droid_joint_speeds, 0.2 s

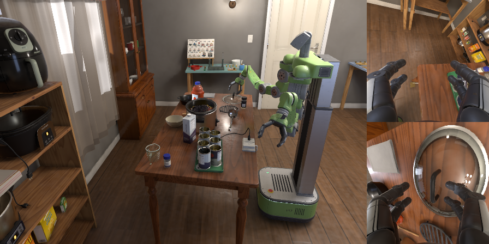R joints 56 23 48 48 159 124 -89, 486 -639 96, 47 -3 -88, -88 6 -47, 73, tips 19 -45 147, 18 44 147, -18 44 147, -18 -45 147. L joints 69 -13 71 95 136 138 -118, 281 624 240, 38 60 -70, 92 -17 35, 91, tips 18 54 146, 18 -53 147, -18 -54 147, -18 54 146. Torso joints 558. Base. Camera 481 1855 905, 19 -89 -42, -98 -20 -3

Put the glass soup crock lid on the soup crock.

[0.01, -0.08, -0.11, 0.07, 0.12, -0.21, 0.10, 0.52, 0.000, 0.014, 0.000, 0.000, -0.027, 0.000, 0.000, -0.001, 0.000, 0.000, 0.033, 0.000, 0.00, 0.00, 0.00, 0.00, 0.00, 0.00, 0.00, 0.28, 0.000, 0.000, 0.000, 0.000, 0.000, 0.000, 0.000, 0.000, 0.000, 0.000, 0.000, 0.000, 0.000, 0.000, 0.000, 0.00]
